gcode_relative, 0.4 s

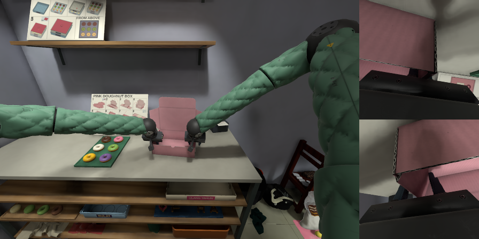R 737 -385 37, 50 -29 -82, 50 87 0, 48. L 851 -176 22, 47 -28 -84, 51 86 0, 6. Base. Camera 147 -39 510, 84 -35 -42, -39 -92 0

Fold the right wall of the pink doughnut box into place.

T1 G91 G1 X-1.6 Y-3.0 Z-2.7 A0.2 B0.1 C0.0 S0.0
T2 G91 G1 X0.0 Y0.0 Z0.0 A0.0 B0.0 C0.0 S0.0
